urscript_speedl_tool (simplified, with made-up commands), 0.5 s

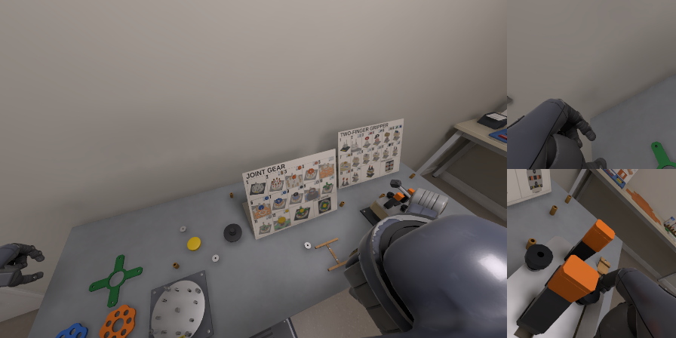R 609 630 321, 0 100 -2, 94 1 33, 87, tips 15 -4 125, 23 99 126, 7 97 126, -10 43 56, -22 42 51. L -541 474 119, -9 99 15, 50 17 -85, 14, tips 15 -26 124, 15 -68 125, 7 -43 74, -10 -40 66, -22 -39 59. Base. Head -20 46. Camera 726, 0 72 70, 100 0 0

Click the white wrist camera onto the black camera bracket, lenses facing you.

right: speedl(in_tool([-0.001, 0.000, 0.021, 0.00, 0.00, 0.00]), a=5)
right: rq_move(66)
right: set_thumb([0.002, 0.059, -0.006])
right: set_index([-0.001, -0.030, 0.004])
right: set_middle([-0.003, -0.030, -0.004])
right: set_ring([0.000, 0.000, 0.000])
right: set_little([0.000, 0.000, 0.000])
left: speedl(in_tool([-0.002, 0.000, 0.001, 0.00, 0.00, 0.00]), a=5)
left: rq_move(217)
left: set_thumb([0.000, 0.000, 0.000])
left: set_index([0.000, 0.000, 0.000])
left: set_middle([0.000, 0.000, 0.000])
left: set_ring([0.000, 0.000, 0.000])
left: set_little([0.000, 0.000, 0.000])
set_base([0.000, 0.000, 0.000])
set_head([0.00, 0.00])
